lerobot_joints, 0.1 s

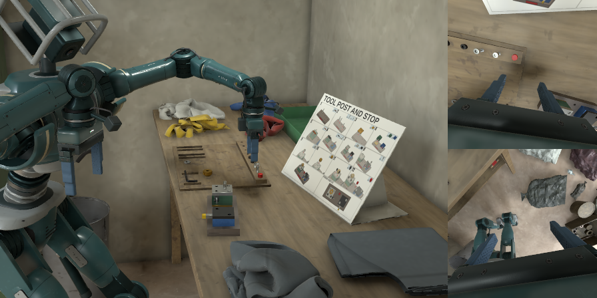R joints 135 81 -102 127 -64 111 -130, 289 -331 1059, 0 0 -100, 0 -100 0, 110. L joints 107 51 -111 86 -79 83 53, 515 318 915, 0 0 -100, 35 -93 0, 66. Torso joints 330. Base. Camera 857 -1369 1519, -24 92 -32, 97 25 0
{"right_j1.pos": 135.1, "right_j2.pos": 81.3, "right_j3.pos": -101.8, "right_j4.pos": 127.3, "right_j5.pos": -63.6, "right_j6.pos": 111.4, "right_j7.pos": -129.6, "right_grip.pos": 100, "left_j1.pos": 106.8, "left_j2.pos": 51.3, "left_j3.pos": -111.5, "left_j4.pos": 85.9, "left_j5.pos": -78.9, "left_j6.pos": 82.6, "left_j7.pos": 52.7, "left_grip.pos": 60, "t1.pos": 329.5, "forward.pos": 0.0, "left.pos": 0.0, "turn_left.pos": 0.0}

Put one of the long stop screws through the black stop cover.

{"right_j1.pos": 135.1, "right_j2.pos": 81.3, "right_j3.pos": -101.8, "right_j4.pos": 127.3, "right_j5.pos": -63.6, "right_j6.pos": 111.4, "right_j7.pos": -129.6, "right_grip.pos": 100, "left_j1.pos": 105.9, "left_j2.pos": 55.2, "left_j3.pos": -112.5, "left_j4.pos": 81.4, "left_j5.pos": -79.6, "left_j6.pos": 82.2, "left_j7.pos": 45.5, "left_grip.pos": 60, "t1.pos": 329.5, "forward.pos": -0.1, "left.pos": -0.1, "turn_left.pos": 0.0}
